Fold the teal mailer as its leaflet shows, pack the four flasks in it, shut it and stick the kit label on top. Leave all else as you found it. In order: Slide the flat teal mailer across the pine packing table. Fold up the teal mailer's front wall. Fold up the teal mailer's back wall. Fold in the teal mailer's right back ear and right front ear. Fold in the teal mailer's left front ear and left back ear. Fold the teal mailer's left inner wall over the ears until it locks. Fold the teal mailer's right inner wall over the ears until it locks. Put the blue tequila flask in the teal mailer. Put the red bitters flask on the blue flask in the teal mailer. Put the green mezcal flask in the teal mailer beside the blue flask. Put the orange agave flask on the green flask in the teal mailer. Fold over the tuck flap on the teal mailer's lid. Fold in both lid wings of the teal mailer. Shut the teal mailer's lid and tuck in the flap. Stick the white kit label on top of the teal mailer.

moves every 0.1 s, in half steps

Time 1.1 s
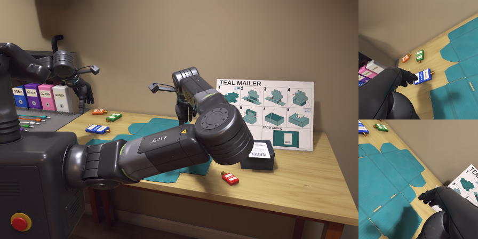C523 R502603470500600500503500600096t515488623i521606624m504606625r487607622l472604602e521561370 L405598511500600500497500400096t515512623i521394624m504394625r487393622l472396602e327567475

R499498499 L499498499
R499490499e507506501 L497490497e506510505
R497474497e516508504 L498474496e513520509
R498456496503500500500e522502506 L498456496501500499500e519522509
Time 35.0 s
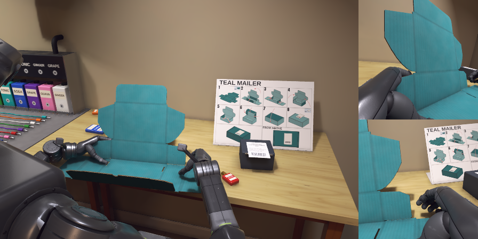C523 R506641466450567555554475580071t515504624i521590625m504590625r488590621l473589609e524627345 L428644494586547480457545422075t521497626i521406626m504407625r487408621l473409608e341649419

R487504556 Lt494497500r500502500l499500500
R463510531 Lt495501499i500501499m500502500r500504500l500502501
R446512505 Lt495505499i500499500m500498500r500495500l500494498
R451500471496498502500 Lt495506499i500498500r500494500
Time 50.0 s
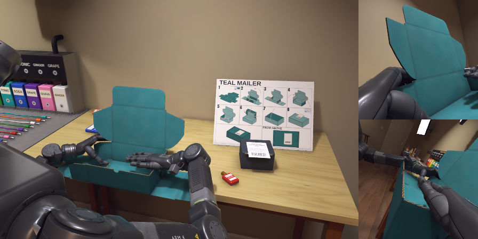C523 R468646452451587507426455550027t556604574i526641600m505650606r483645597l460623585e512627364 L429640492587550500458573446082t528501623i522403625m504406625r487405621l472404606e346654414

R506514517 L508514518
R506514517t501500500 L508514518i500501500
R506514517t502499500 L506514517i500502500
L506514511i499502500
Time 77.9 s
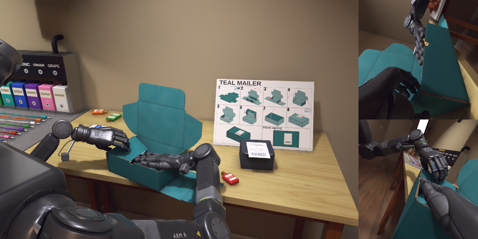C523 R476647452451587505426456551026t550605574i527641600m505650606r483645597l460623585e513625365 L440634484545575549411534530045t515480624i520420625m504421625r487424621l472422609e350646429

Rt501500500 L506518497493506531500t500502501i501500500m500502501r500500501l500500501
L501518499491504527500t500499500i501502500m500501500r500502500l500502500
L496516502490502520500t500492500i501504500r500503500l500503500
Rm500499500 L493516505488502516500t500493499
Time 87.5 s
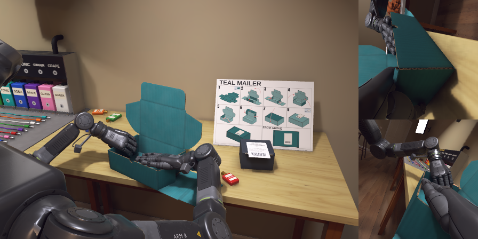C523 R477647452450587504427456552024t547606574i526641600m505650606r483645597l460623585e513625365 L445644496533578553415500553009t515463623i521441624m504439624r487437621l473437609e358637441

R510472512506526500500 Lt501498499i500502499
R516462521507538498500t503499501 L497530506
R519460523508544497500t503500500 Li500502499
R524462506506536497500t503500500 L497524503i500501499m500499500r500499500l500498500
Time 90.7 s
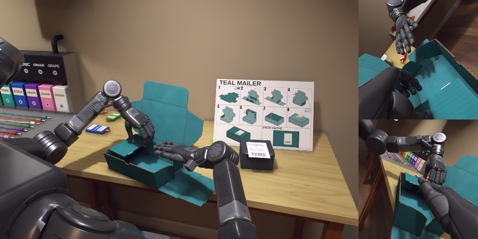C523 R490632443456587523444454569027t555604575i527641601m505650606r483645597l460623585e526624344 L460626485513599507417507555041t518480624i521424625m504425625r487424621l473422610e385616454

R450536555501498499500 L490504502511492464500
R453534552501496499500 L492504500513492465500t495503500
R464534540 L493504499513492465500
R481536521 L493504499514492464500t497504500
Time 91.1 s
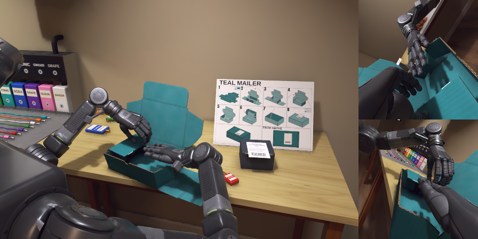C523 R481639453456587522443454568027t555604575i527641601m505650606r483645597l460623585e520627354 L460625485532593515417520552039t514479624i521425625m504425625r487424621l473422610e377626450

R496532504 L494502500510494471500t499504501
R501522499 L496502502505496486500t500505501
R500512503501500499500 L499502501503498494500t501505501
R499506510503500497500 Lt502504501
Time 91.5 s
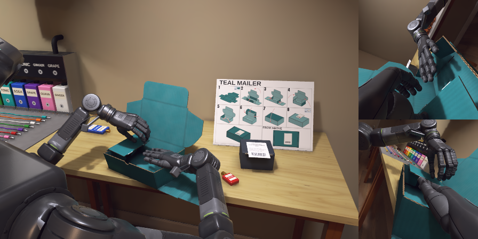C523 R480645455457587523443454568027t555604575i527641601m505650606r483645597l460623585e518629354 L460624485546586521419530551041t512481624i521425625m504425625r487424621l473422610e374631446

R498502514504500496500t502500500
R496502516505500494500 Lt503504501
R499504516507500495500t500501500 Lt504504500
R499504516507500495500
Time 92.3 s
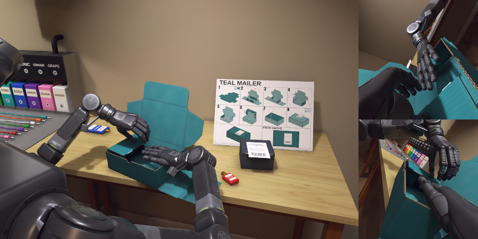C523 R480646461463588529439453565026t554605574i527641601m505650606r483645597l460623585e516629358 L459624485546586522419530551043t512483624i521425625m504425625r487424621l473422610e374631447

R499512499496500504500 Lt507502501
R497514497495500506500t502499500 Lt508502501
R498514496495500506500
R498514496m500499500 Lt509501501
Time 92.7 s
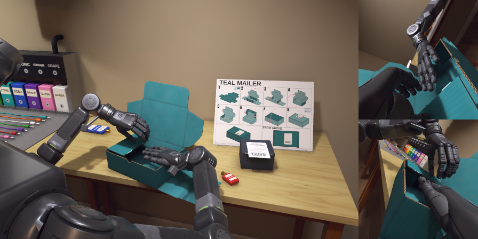C523 R480646461461588526441454566026t554604574i527641600m505650606r483645597l460623585e515628359 L459624485546586522419530551043t512483624i521425625m504425625r487424621l473422610e374631447

Rm500503496
Rm500504495 Lt510501501
hold
L499510501497500503500m500499500
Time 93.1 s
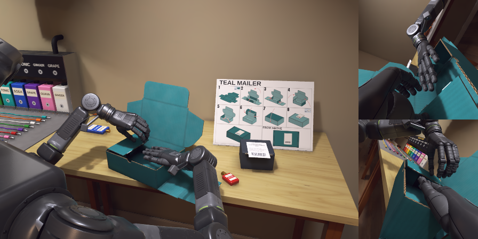C523 R480647461460588525441454567026t555604574i527641600m505650606r483645597l460623585e515628359 L459624485546586522419530551042t513482625i521425625m504425625r487424621l473422610e374631447

L491512513489504517500t510501500
L480514528483506533500t511502500i500499500
Rm500499500 L473514538478508542500t510506500
Rt501499501m500503496 L468512538481506542500t508512501i500498500m500498500r500499500l500499500
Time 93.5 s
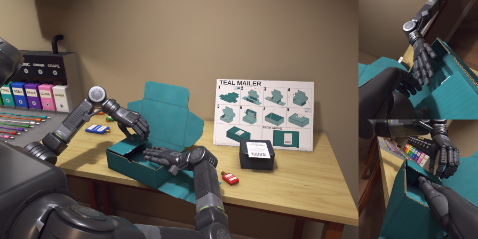C523 R480647461460588525441454567026t555604574i527641600m505650607r483645597l460623585e515628359 L456625489529595512417519552033t519472623i521424625m504424625r487424621l473422610e378621453

L465510536499506531500t505521502i500495500m500494500r500494500l500494500
L462506533521506516500t503517502i500498500m500498500r500498500l500498500
L459502533534506507500t499524501i500494500m500494500r500494500l500494500
L460504531534504501500t497529499i500493500m500493500r500493500
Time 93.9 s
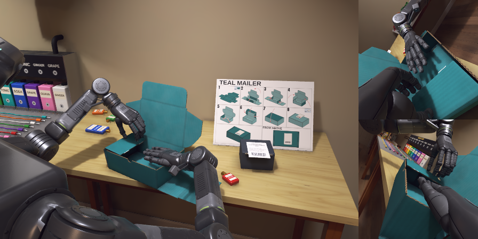C523 R480647461460588525441454567027t555604575i527641600m505650606r483645597l460623585e515628359 L451625495516597516417504556044t523479624i521421625m504420625r487420621l473418610e377614456

L473512524523500481500t495524498i500493500
Rt502500499 L484518512511496461500t494501499l500497500
L489522506506494449500t495490501l500497499
L492522506505492447500t496488501i499505501
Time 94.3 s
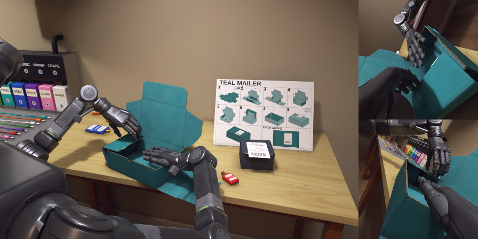C523 R480647461460588525441454567026t556604574i527641600m505650606r483645597l460623585e515628359 L447627499536589528418515556074t517500624i521409625m504414625r487413621l472411609e368624452

L493522505505492447500i499506501
L496522502505492447500t499499500i500504500r500502500l499499499
L505522494498490446500t501492501i500506501m500502500r500504500l499501499
R496510496 L514522488491488451500t501486500i500509500m500504499l499501499
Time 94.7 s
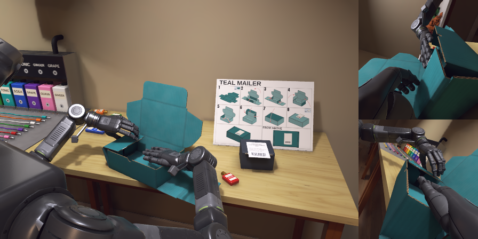C523 R479647461460588525441454566026t556604574i527641600m505650606r483645597l460623585e515628359 L447630499561572531425540553070t514497624i521409625m504413625r487414621l473415610e364638441

R493508496499500504500 L512514490493492469500t502480499i499511500m500505499l499500499
R487508496497500506500 L505504494498496487500l499498498
R484508496496500507500 Lt502505500i500497500m500497501r500497500l499495499
R484508496496500507500 Lt502509500
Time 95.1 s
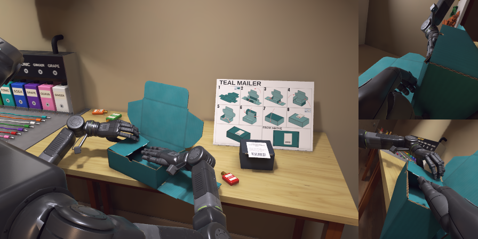C523 R477647461458588524442454567026t556604574i527641600m505650606r483645597l460623585e514629360 L449632498572562531432556547052t514485624i520419625m504418625r487417621l473416610e365643436

R487508496495500506500t500500501 Lt502510500l500496499
Ll500498499
Ll500497499
Rt498501500 Ll499497499
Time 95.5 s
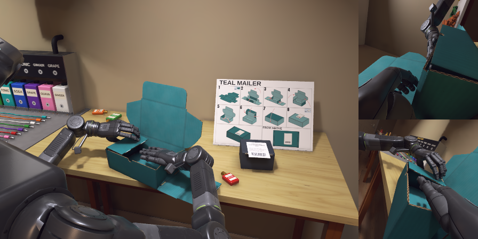C523 R476647461457587522443455568027t557603575i527641600m505650606r483645597l460623585e514629360 L449632498572561531432556547066t515496624i521414625m504414626r487414621l473415610e365643435

R501498499500500500500t496501500 Lt502499501
Lt502498501
Rt499500500 Lt501497501l499497499
Rt503499500 Lt501496500
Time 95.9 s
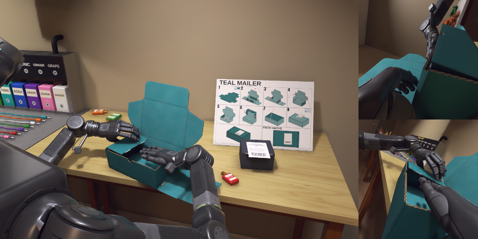C523 R476646461458588522442455568026t553604575i527641600m505650606r483645597l460623585e514628361 L449632498572561531432556547066t516495625i521414625m504414626r487414621l473415610e365643435

Lt501496500
R498504496t501500500 Lt501496500
R498510496t501500500 Lt500495500
R496514496499500504500
R493514496496502507500t501500500 Lt500495500
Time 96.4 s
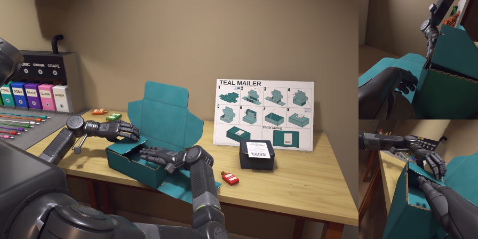C523 R476647461457588522443454568027t556604575i527641600m505650606r483645597l460623585e514629360 L449632498572561531432556547064t515493625i521414625m504414626r487414621l473415610e365643435

R490514493493504510500
R488514492491504513500 Lt501495500
R485514492489504515500t498501500 L503496497
R484514494489502515500t497501500
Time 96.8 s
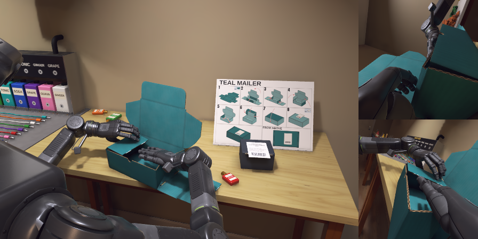C523 R473647461453586520447455572027t557604574i527641600m505650606r483645597l460623585e513630360 L449632498572561531432556547063t515492624i521414625m504414626r487414621l473415610e365643435

R483516495488500516500t497501500
R483514495488500516500t499500500
R486514495489500515500t502499500
hold
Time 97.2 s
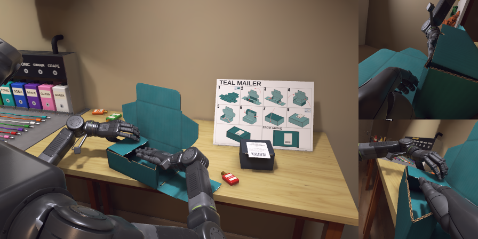C523 R470647461447584514450456574026t554604574i527641600m505650606r483645597l460623585e512630362 L449632498572561531432556547063t515492624i521414625m504414626r487414621l473415610e365643435

hold
hold
L506500503503502506500t500498500m500501500r500504500l499499499
L509500505508504512500t500492500i500503500m500502500r500505500l499503499
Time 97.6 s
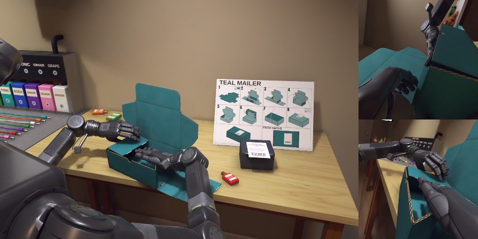C523 R469647461447584514450456575027t556604574i527641600m505650606r483645597l460623585e512630362 L449632498571563532431554549062t515491624i521414625m504415626r487416621l473416611e365643436

Rt500501500 L512500505511504515500t501482498i500509499m500505499r500505500
L512502505511504515500t501477497i500512499m500506499
R500514494 L509506502507504520500t502468493i500516499m501508499
Rt501500500 L507508498504506525500t502479496i500508500m500504500
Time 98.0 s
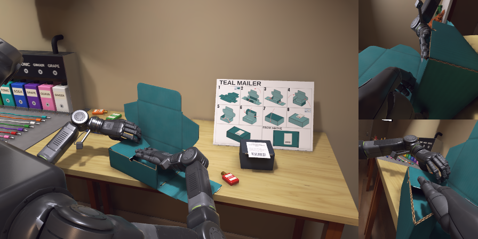C523 R469647461447584514450456575026t556604574i527641600m505650606r483645597l460623585e512630362 L450634500563570534426541554035t515474623i521427625m504422625r487419621l472418609e366639440

Rt501500500 L507510493503506530500i500509499m500508499r500502500l500502500
Rt499500500 L507508490504506531500t502494499i500504499m500505500r500504500l500504500
L507510490503506530500t500499500i500501500m501500500r500501500l500501500
Rt499500500 L505514491501506531500t501500500i500498500m500497500
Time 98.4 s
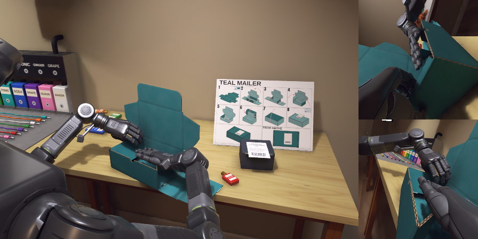C523 R469647461447583514450456575027t555604574i527641600m505650606r483645597l460623585e512630362 L451636499549580533422524558031t513473623i521429625m504426624r487422621l472420609e366633445

L503518494498504526500t501501500i500497500m500495500r500497500l500497500
Rt499500500 L499516499494502522500t502505502i500498501m500502501r500503500l500503500
L494516500494502519500t502501501i500500501m500500501r500509500l500509500
Rt501500500 L493512505494502519500t502493499i500505500m500503500
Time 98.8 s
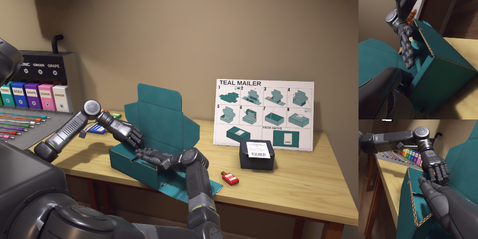C523 R470647461447583514450456575026t554604574i527641600m505650606r483645597l460623585e512630362 L450640499537588530420514559036t515476624i521426626m504425625r487426621l472425609e369629448

L493514505494502519500t502479495i500512498m500504499
L494512503495502517500t502478493i500513497m500505498
Rt499500501 L493514502495502517500t503476490i500515496m500507498
L496514502494502519500t504479491
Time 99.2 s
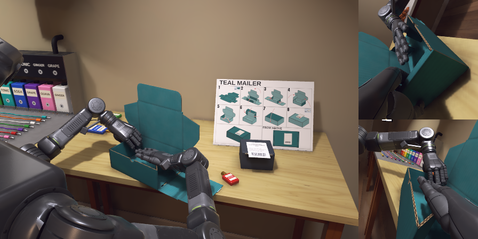C523 R469647461447583514450456575027t556604574i527641600m505650606r483645597l460623585e512630362 L448643500527593526419507559011t514460620i521437623m504430623r487430621l472428609e371625451

L499514499494502519500i500509497m500504499
L497516497494502519500t505482492i499514495m500507499r500504500l500504500
Li499516495m500507499r500507500l500506500
L498516496497500506500t506482492i500518494m500506499l500506500
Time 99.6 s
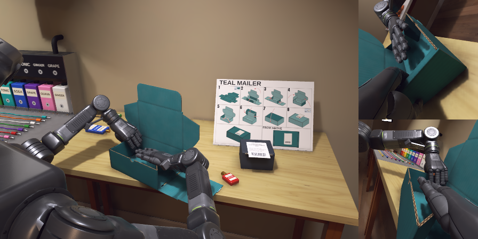C523 R470647460446583514450456575027t555604575i527641600m505650606r483645597l460623585e511630362 L447643501518596523420501559004t513456619i520437623m504436623r487434621l472432609e374621453

Lr500504500l500504500
L497514497t507480491i500518493m500506498r501505499l500503500
L497512497i499519494
L494508497
Rt500500499 L494506497
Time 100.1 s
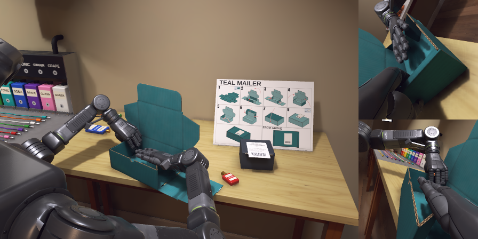C523 R470647460446583514450456575027t555604575i527641600m505650606r483645597l460623585e512630362 L447643501517596522420501559004t514456620i521438624m504437623r488436622l472435609e374621453

L496504499t507478490i499520492m500508498r500505498l500503500
L496502499
Rt500501500 L496500499t507477489i499521491m500509497l500503499
L494498500
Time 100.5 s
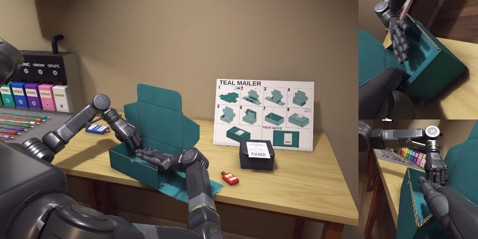C523 R470647460447583514450456575027t555604574i527641600m505650606r483645597l460623585e512630362 L447643500517596522420500560004t515456621i522438625m504437624r488437621l472437610e374621454

Ri500500499 Li498522491m501509496r500504499l500503499
Rt500499500
Rt501499501i500500499m500499500 Ll500501500
Ri500504495m500503496
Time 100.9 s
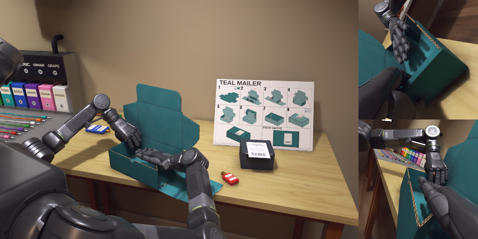C523 R470647460447583514450456575025t555604574i526639602m505650606r483645597l460623585e512630362 L447642500517596522420500560003t516456621i523438625m505438624r487437621l472438609e374620454

Rt500500501m500504495
Rt499500500
Rt499500500
hold
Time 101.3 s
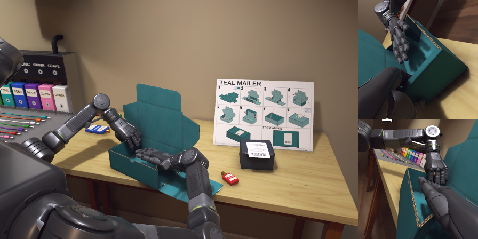C523 R470647460447583514450456575026t555604575i526640601m505650606r483645597l460623585e512630362 L447642500517596522420500560003t516456621i523438625m505438624r487437621l473437609e374620454

L494502500507498495500t504483493i497517494m500508497
Rt499501500m500499500 L494504500518498486500t504489495i498514495m500506497r500502499
Rm500503496 L494508500527500479500t504492497i498512496l500501500
Rt500500499 L496510502533500476500t504495499i499510497m500505498
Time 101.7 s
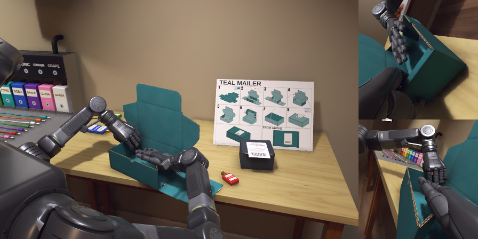C523 R469647460447583514450456575025t555604575i526640601m505648608r483645597l460623585e511630362 L447642500524592532420500560004t516457621i521438625m505437624r487437621l472437609e370625451

L497512503533498476500t503497499i499509497m500504498r500501500l501500500
Rt501500500 L496512504533498476500t502496499i500508498
L497514506526498480500t500497499m500503499r500499500l500501500
Rt502499500 L496514507515498489500m500502499r501500500l499500500
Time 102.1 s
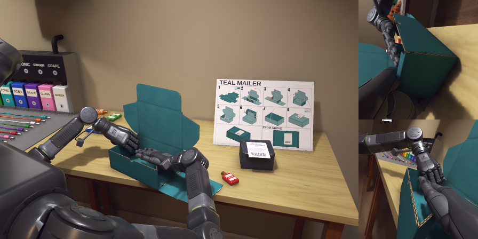C523 R469647460446583514450456575026t555604574i526641601m505650606r483645597l460623585e511630362 L447643501537578550420501560005t518459622i521439625m504438623r487437621l473437609e362633445

L498518509t499498500i499504499m500501500r500501500
L498524511t500499500i499500500m500500499r500501500l500499500
Rt499500500 L496526513t500500499i500499500m500499500r499499500l501499500
Rt500500501 L496528513t500500499r500499500
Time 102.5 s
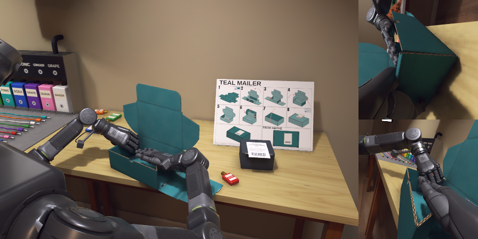C523 R469647460446583513450456575027t556604574i526641601m505650606r483645597l460623585e511630362 L447643501537578551419500559007t518460623i520438625m504437623r487437621l473437609e362634445

Rt498501501 L496532513
Rt500500501 L495536512
L494538513t500499500
Li499501499
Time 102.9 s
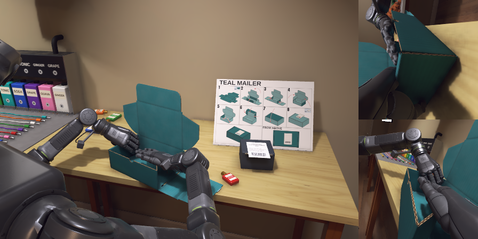C523 R470647460446583513451456575026t555604575i526641601m505650606r483645597l460623585e511630362 L447644501537578551419500558008t517460622i521438625m504437624r487436621l474437609e362634445

Rt501500500
hold
Rt501500499 Lt500498500m500501500
Rt498501499
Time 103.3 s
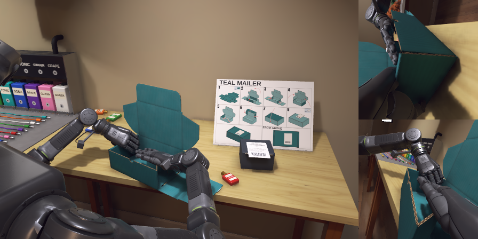C523 R470647460446583513451456575027t556604575i526641601m505650606r483645597l460623585e511630362 L447644501536578551419500558008t517460622i520437625m504437624r487436621l474437609e362633445

hold
Rt501499500
Rt501499500 Li501502500
hold
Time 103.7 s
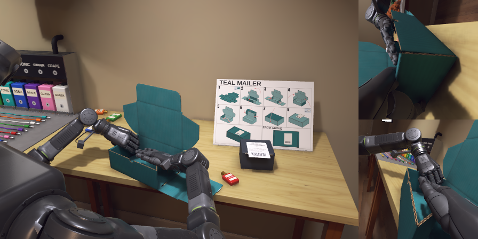C523 R470647460446583513451456575026t555604574i526641601m505650606r483645597l460623585e511630362 L447644501536578551419500558008t517460623i520437625m504437624r487436621l474437609e362633445

Rt502499500 Lt501499499
Rt504499501 L496534513t501500499i500501500m500500499r500499500l500498500
L498530511
L500526508t500501499i500500499m500499499r500498500
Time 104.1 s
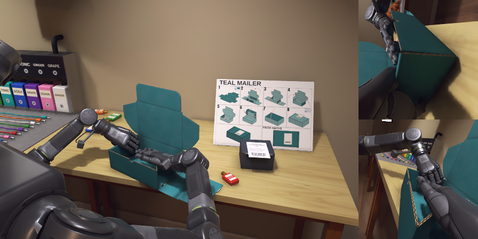C523 R469647460446583513450456575028t558603574i526641601m505650606r483645597l460623585e511630362 L447644501536578551419500558008t518460622i521437625m504437623r487436621l474435609e362634445

Rt499500500 L505522507t500502499i500499499m500498500l500499500
Rt497501500 L507516504t500502500i500498500r500498500l500499500
L506510503t499510502i500493501m500494502r500495500l499493500
Rt498501500 L504500504i500496501m500496502r500497500l499495500
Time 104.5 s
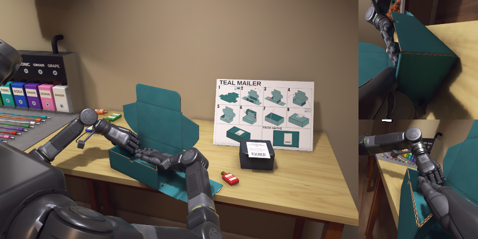C523 R469647460446583513450456575027t556604574i526641600m505650606r483645597l460623585e511630362 L448644501537578551419500559018t517466623i521433625m504433624r487432621l473431609e362634445

Rt498501500 L501482501t498515502i500492500m500491501r500493500l499491500
Rt497501500 L499464499t498511501i500494500m500494500r500494500
Rt498501500 L497466494t499508501m500496500l500495500
L498484496t499504501
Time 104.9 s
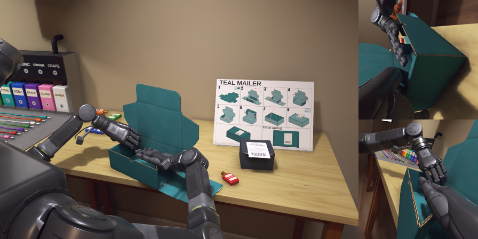C523 R469647460446583514450456575026t554605574i526641600m505650606r483645597l460623585e512630362 L448639501538577552419500559038t515479624i521427625m504426625r487425622l473424609e362632446

Lt500502500
Lt500501500
hold
Rt500499500
Rt501499500
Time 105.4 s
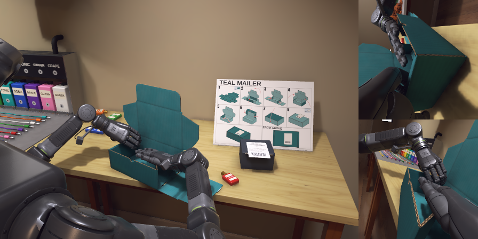C523 R469647460446583514450456575026t554604574i526641600m505650606r483645597l460623585e512630362 L448639501538577552419500559039t515480624i521427625m504426625r487425622l473423609e362632446

L500498497
L498498496
Rt502499500
hold
Rt502499500m500499500
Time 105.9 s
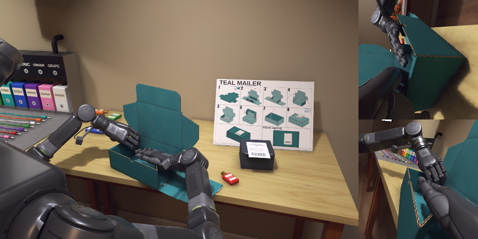C523 R469647461446583514450456575027t556603574i526641600m505650606r483645597l460623585e511630362 L447639500538577552419500559039t515480624i521427625m504426625r487425622l473423609e361632445

Rt503499500m500503496
R503504494m500504495
R507492493
R517480491501502501500t499500500 L501484496497500503500i500499500
